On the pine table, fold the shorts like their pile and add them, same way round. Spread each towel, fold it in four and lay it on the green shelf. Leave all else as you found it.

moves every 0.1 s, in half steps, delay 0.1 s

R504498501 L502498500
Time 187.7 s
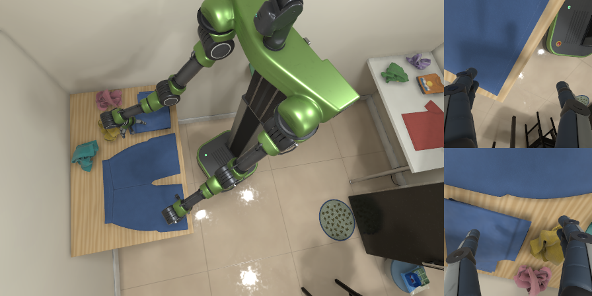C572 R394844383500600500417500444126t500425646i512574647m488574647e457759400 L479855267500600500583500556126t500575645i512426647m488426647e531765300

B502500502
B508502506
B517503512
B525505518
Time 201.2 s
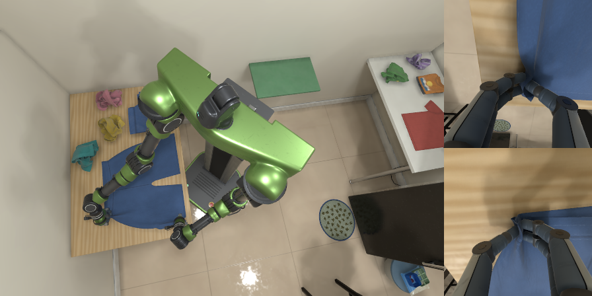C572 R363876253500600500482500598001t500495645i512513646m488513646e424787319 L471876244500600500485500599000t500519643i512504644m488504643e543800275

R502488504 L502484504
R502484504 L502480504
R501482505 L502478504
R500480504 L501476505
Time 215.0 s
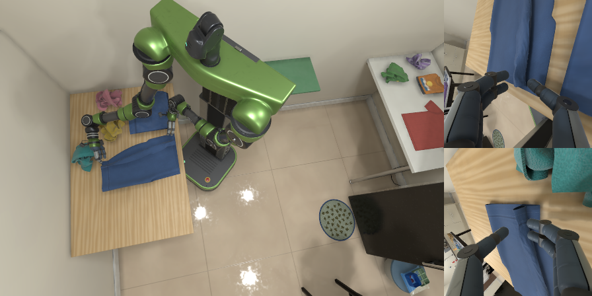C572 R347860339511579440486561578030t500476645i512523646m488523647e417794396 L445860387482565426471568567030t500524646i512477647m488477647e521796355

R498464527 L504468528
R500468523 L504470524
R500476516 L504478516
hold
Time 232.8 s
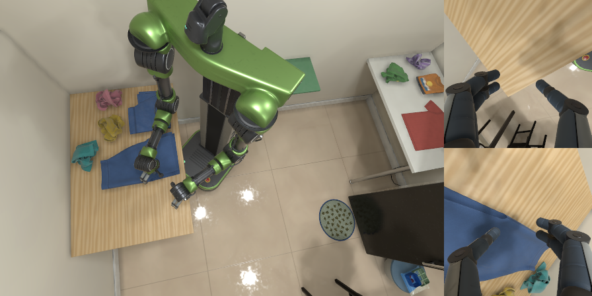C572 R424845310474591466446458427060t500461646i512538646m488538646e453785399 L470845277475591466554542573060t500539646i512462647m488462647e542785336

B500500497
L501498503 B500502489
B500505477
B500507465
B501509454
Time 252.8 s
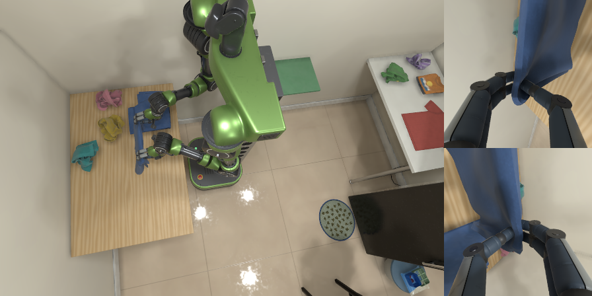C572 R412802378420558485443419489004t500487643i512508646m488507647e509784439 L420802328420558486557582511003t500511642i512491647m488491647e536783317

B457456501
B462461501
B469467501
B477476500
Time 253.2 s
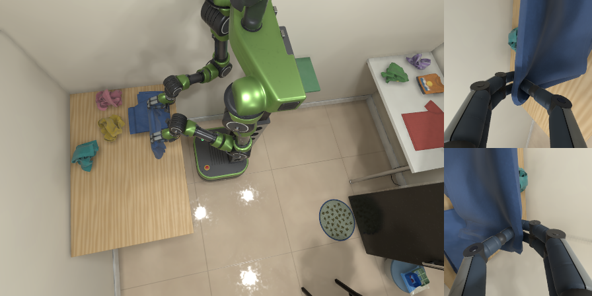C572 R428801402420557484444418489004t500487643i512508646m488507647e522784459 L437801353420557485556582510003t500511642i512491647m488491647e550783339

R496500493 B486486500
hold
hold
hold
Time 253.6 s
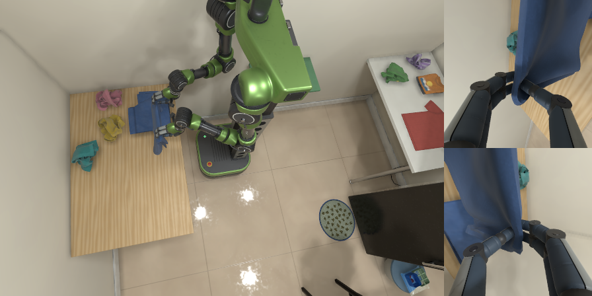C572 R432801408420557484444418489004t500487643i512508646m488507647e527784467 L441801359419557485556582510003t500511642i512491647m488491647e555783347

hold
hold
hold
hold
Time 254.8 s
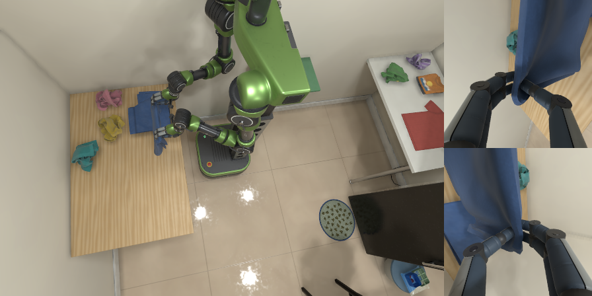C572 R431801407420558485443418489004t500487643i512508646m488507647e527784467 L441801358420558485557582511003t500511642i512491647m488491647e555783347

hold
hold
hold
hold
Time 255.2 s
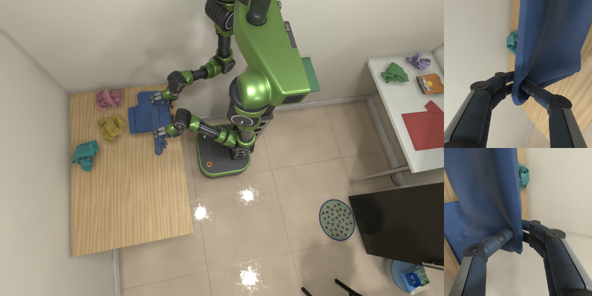C572 R431801407420558485443418489004t500487643i512508646m488507647e527784467 L440801358420558485557582511003t500511642i512491647m488491647e555783347

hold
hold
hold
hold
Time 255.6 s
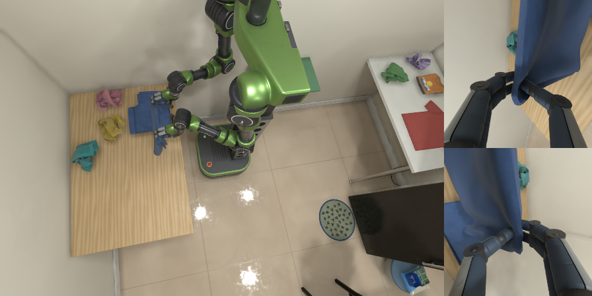C572 R431801407420558485443418489004t500487643i512508646m488507647e527784467 L440801358420558485557582511003t500511642i512491647m488491647e555783347

R484500513 L484498513
R466500525 L466500525
R448500537 L448500537
R441500543 L439500541
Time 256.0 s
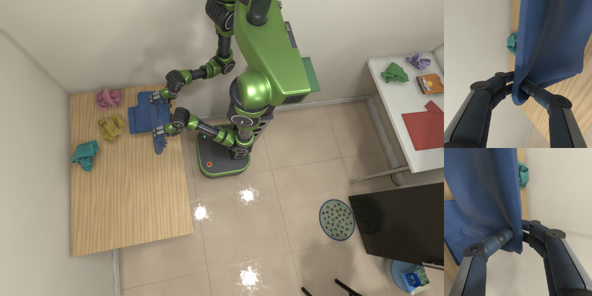C572 R428801409420558485443418489004t500487643i512508646m488507647e527784466 L438802360420558485557582511003t500511642i512491647m488491647e552784347

R434500546 L434500546
R432500549 L432500549
R429500551500502502500 L431500551
R429500553 L427500552
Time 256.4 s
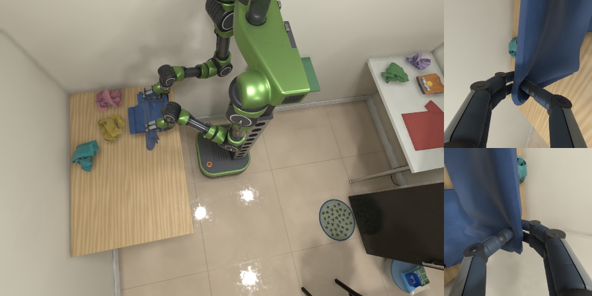C572 R419802415420558484443418489004t500487643i512508646m488507647e524784463 L428802366420558485557582510003t500511642i512491647m488491647e541785350

R425500554 L425498552
R423500555 L423498555
R423500555 L423498555
R421500555 L421500555500502500500
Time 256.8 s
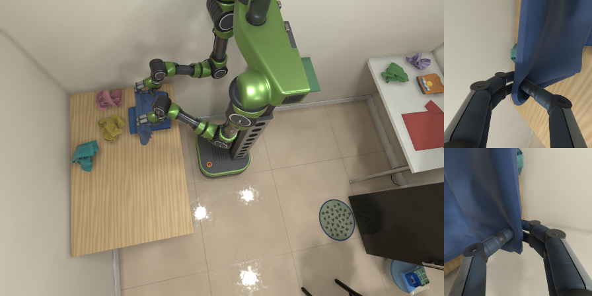C572 R405802425420557485444418489004t500487643i512508646m488507647e518785459 L414802375420558485557582511003t500511642i512491647m488491647e528784354

R423500555 L423500555
R425500554 L425500552
R427498552 L427500552
R428498549500502500500 L428498549500502502500
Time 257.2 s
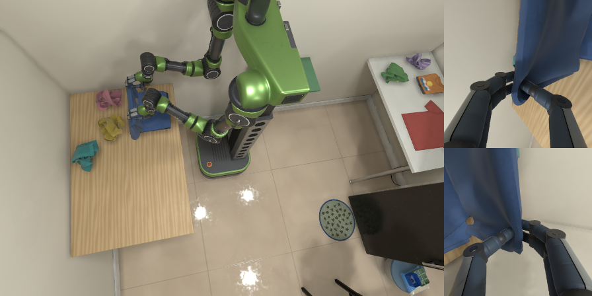C572 R392803433420557485444418489004t500487643i512508646m488507647e509784457 L401803384420558485557582510003t500511642i512491647m488491647e515781360

R432498549 L432498547
R436500546 L436498544
R439500543 L439498541
R447498540 L446498538
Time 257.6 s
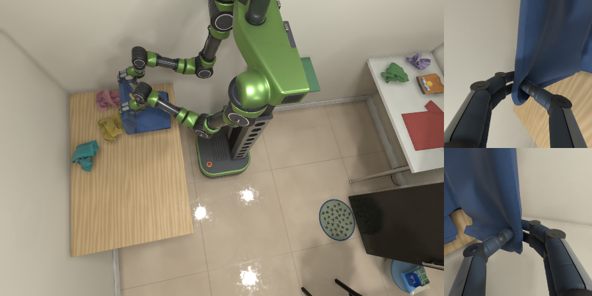C572 R381803441420558485443418490004t500487643i512508646m488507647e499783457 L390803392419557485557582510003t500511642i512491647m488491647e504777365

R462498526 L464498526
L482498514
hold
hold
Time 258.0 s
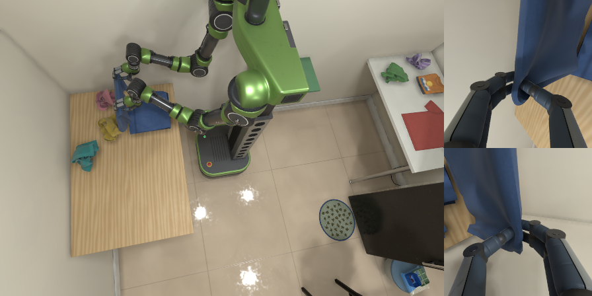C572 R375804446420558485443418490004t500487643i512508646m488507647e493781457 L383803396419557486557582510003t500511642i512491647m488491647e497773368

hold
R504496499
hold
hold
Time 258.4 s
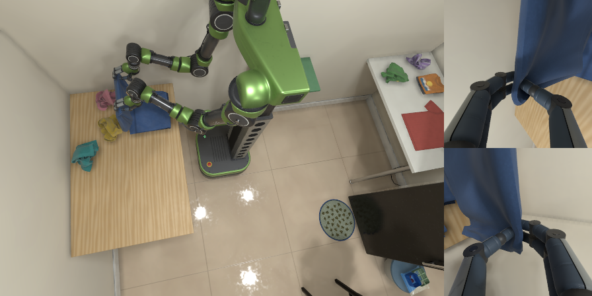C572 R375803446420558486443418490004t500487643i512508646m488507647e493781457 L384803396419557486556582510003t500511642i512491647m488491647e497773368

R502496498
hold
hold
hold
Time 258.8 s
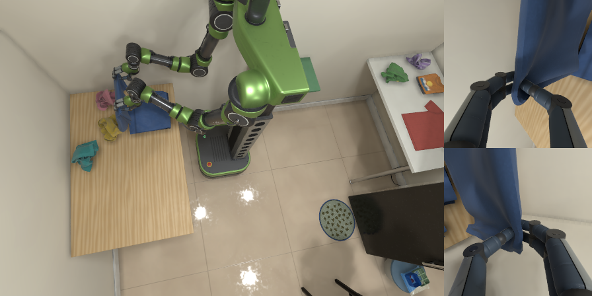C572 R375803446420558486443418490004t500487643i512508646m488507647e493781457 L383803396419557486557582510003t500511642i512491647m488491647e497773368

hold
hold
hold
hold
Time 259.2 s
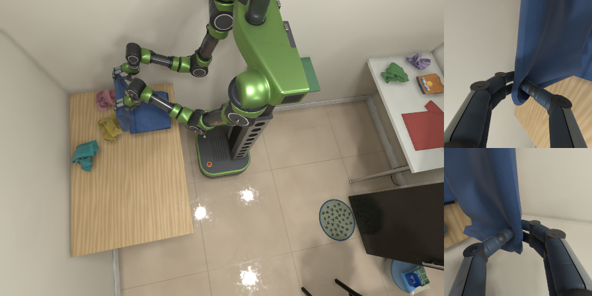C572 R375803445420558486443418490004t500487643i512508646m488507647e493781457 L384803396419557486557582510003t500511642i512491647m488491647e497773368

hold
hold
hold
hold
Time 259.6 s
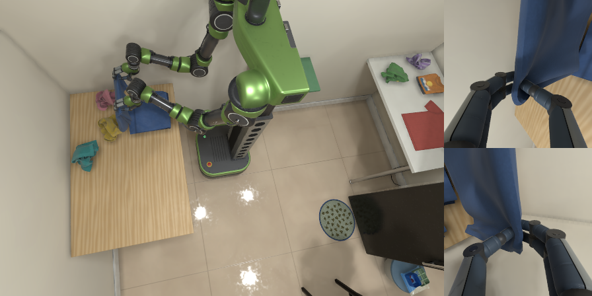C572 R375803445420558486443418490004t500487643i512508646m488507647e493781457 L384803396419557486557582510003t500511642i512491647m488491647e497773368

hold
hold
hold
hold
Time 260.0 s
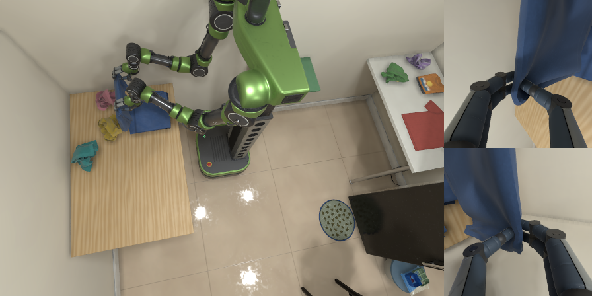C572 R375803445420558486443418490004t500487643i512508646m488507647e493781457 L384803396419557486557582510003t500511642i512491647m488491647e497773368

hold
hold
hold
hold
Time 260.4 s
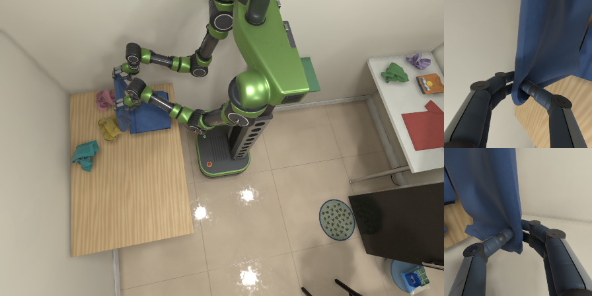C572 R375803445420558486443418490004t500487643i512508646m488507647e493781457 L384803396419557486557582510003t500511642i512491647m488491647e497773368

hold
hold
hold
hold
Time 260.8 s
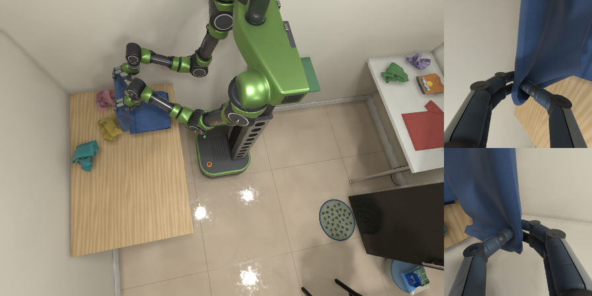C572 R375803445420558486443418490004t500487643i512508646m488507647e493781457 L384803396419557486557582510003t500511642i512491647m488491647e497773368

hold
R484498493 L485498495
R465498489 L465500489
R450500486 L450500486
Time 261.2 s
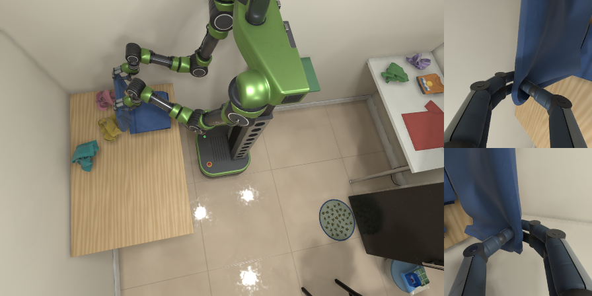C572 R374803445420558486443418490004t500487643i512508646m488507647e492781457 L382803396419557486556582510003t500511642i512491647m488491647e496773369

R448504486 L448504484
R452506487 L452504485
R463508489500500502500 L463508489
R478514492 L478514492
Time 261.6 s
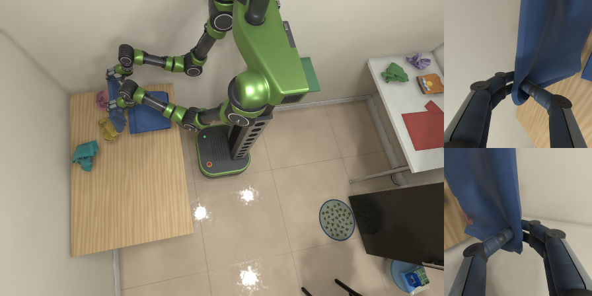C572 R365804443420558486443418490004t500487643i512508646m488507647e485779456 L374804394419557486557582510003t500511642i512491647m488491647e490769369

R491520494 L491522496
R502536498 L501538496
R506550499 L505550497
R510558500 L512558498
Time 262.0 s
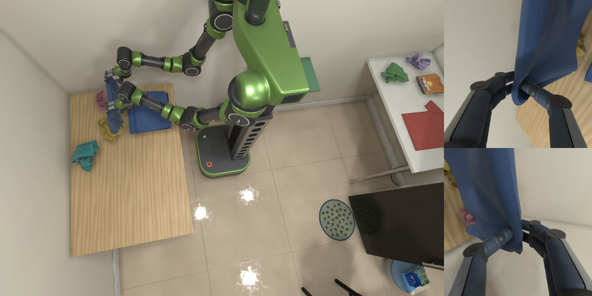C572 R363808442419557486444418490004t500487643i512508646m488507647e483778456 L371809393419557486556582510003t500511642i512491647m488491647e488768369

R516558501 L516558501
R525552503 L525554503
R534548505 L534548505
R542544506 L542544506
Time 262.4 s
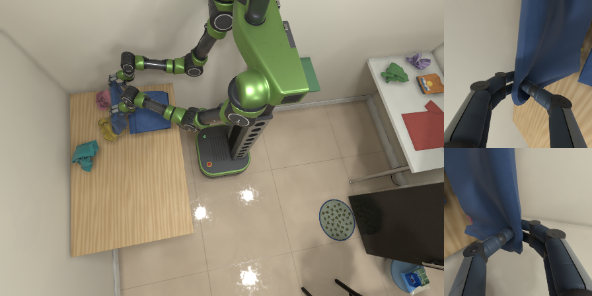C572 R364817443419557486444418490004t500487643i512508646m488507647e486779456 L373817394419557486557582510003t500511642i512491647m488491647e489769369

R544540505 L546540505
R548534506 L548534506500500502500
R550530506500500502500 L550532506
R553528508 L553528508
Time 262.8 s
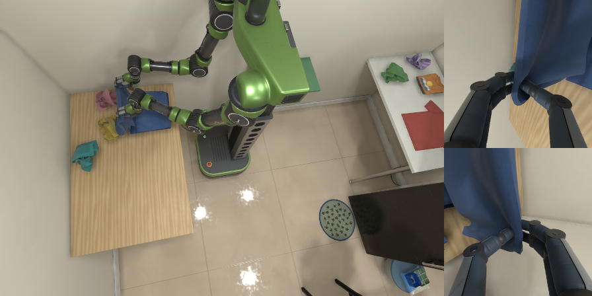C572 R372825444419557486444418490004t500487643i512508646m488507647e492781457 L380824395419557486556582510003t500511642i512491647m488491647e495772368

R553524508499500504500 L553524508498500502500
R553520508 L553520508499500504500
R553518508 L551518508
R551514508 L550516506
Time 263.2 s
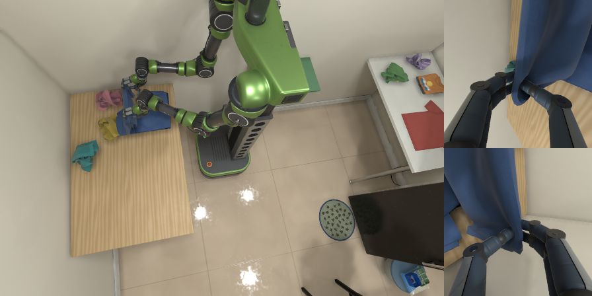C572 R380829445418556485445417490004t500487643i512508646m488507647e501783458 L388829396418556485555583509003t500511642i512491647m488491647e502776367

R549512508500500502500 L548514506500500502500
R546510507 L546512507
R542510506501500504500 L542510506500500502500
R529506504 L531506504
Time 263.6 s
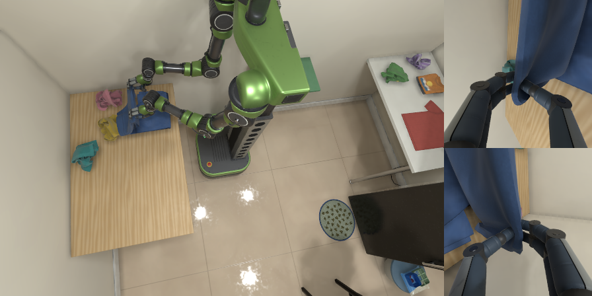C572 R387831447418555485446417490004t500487643i512508646m488507647e509784459 L396831398418555485554583510003t500511642i512491647m488491647e508779365

hold
R508500500
hold
hold
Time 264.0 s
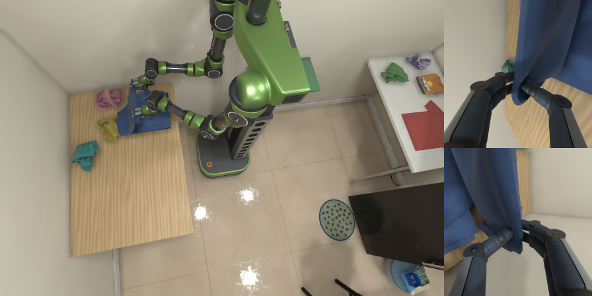C572 R390832447417554485447416490004t500487643i512508646m488507647e513785459 L399832398418555486554584510003t500511642i512491647m488491647e511780364

hold
hold
hold
hold
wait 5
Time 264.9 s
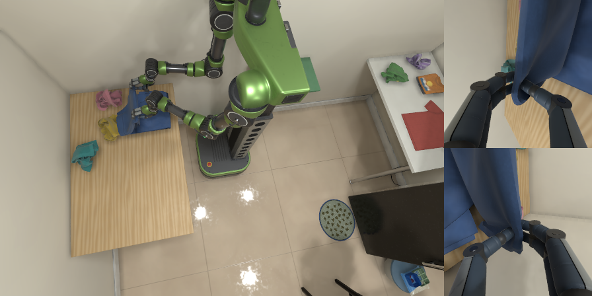C572 R390832447417554485447416490004t500487643i512508646m488507647e513785459 L398832398418555486554584510003t500511642i512491647m488491647e511780364

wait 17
R515502501 L515502501498500502500
R527508503498500502500 L527510503
R538516504 L538516504499500504500
R544520505499500504500 L542518506
R546522507 L546520507499500504500
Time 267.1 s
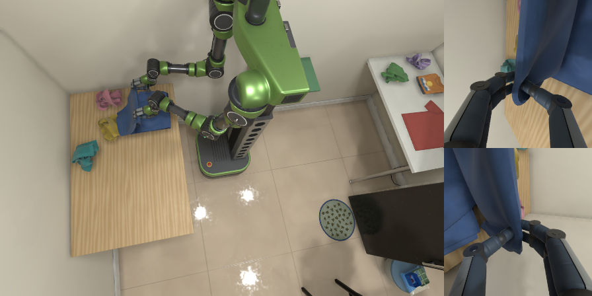C572 R392833448417554485447416491004t500487643i512508646m488507647e516785459 L401833399417554485553584509003t500511642i512491647m488491647e514781364

R546524507499500504500 L546524507499500504500
R546526507499500504500 L548526506499500504500
R549528508499500504500 L548530506499500504500
R549530508499500506500 L548530506501500506500
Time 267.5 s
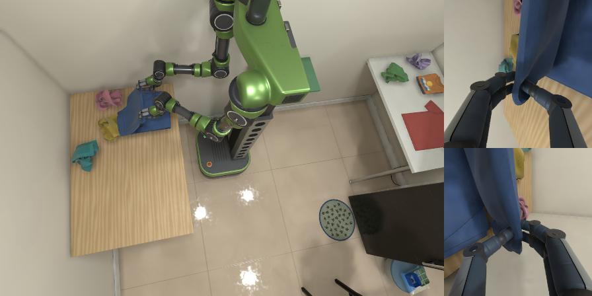C572 R399837449416552485448415491004t500487643i512508646m488507647e523785459 L407837400416552485552585509003t500511642i512491647m488491647e519782362

R551532508 L550534506499500506500
R551534508499500506500 L551534508
R551536508 L550536506499500504500
R549538508499502506500 L549536508499500504500
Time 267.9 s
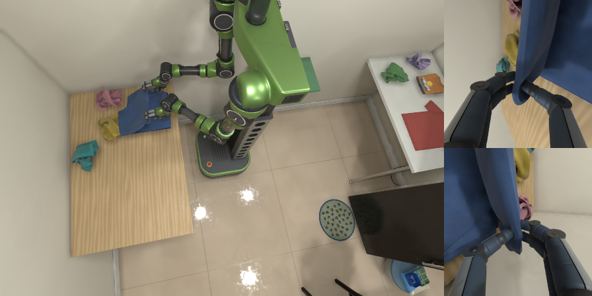C572 R407842450415550484451413491004t500487643i512508646m488507647e531784459 L416843401415550485549587509003t500511642i512491647m488491647e524783360

R548540506 L548540506499500506500
R546540507499500506500 L546540507
R546540507 L546542505499502506500
R544538507499500506500 L544540505
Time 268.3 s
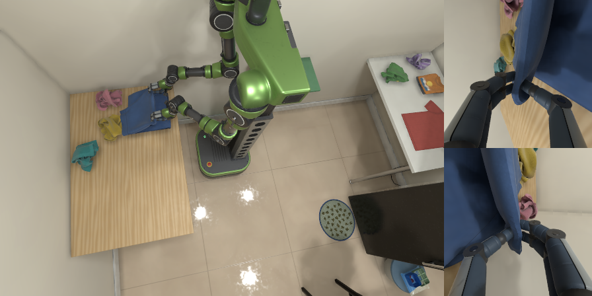C572 R414849451413547485453412492004t500487643i512508646m488507647e537783459 L423849402413547484546588508003t500511642i512491647m488491647e528784358

R542540508 L542540506499500504500
R542540506 L540540506499500504500
R540540506499500504500 L540540506
R538538505 L538538506501500504500
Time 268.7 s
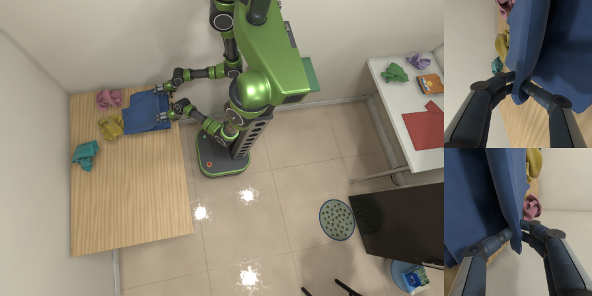C572 R420854453412545485455411492004t500487643i512508646m488507647e542782459 L428854403412545484545589508003t500511642i512491647m488491647e531784357

R534536505499500504500 L536538505501500504500
R532534506501500504500 L533536503
R529532504501500504500 L529532504499500504500
R521522502 L521522502
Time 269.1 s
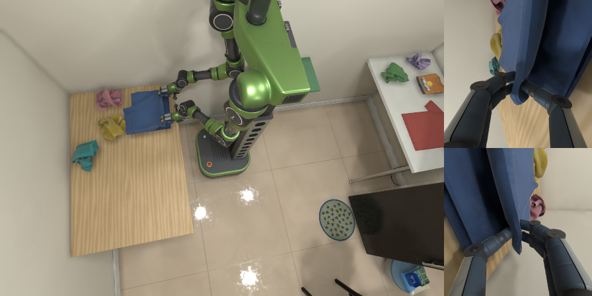C572 R425861453411544484457410493004t500487643i512508646m488507647e544781458 L434861404411543484543590508003t500511642i512491647m488491647e532784357

R513512501
hold
hold
hold
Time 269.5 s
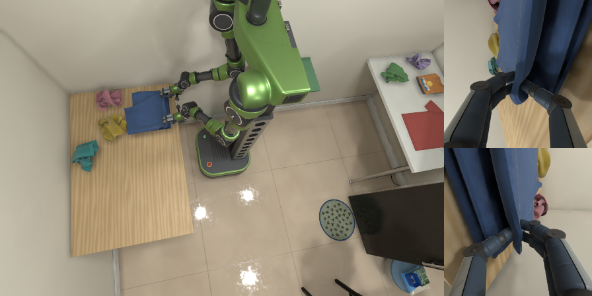C572 R428865454411542484458409493004t500487643i512508646m488507647e545781458 L437865405411542484541591507003t500511642i512491647m488491647e532784357

R508498500 L509500502
R513498503 L513500505
R517498505 L518498507
R518498507 L520498506
R520498506 L520498506
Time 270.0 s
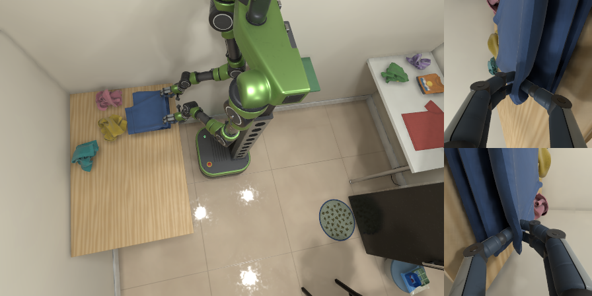C572 R429865454411543484458410492004t500487643i512508646m488507647e546781457 L438865405411542484541591507003t500511642i512491647m488491647e532784357

R518498507 L518498507
R515498505 L513498505
hold
hold
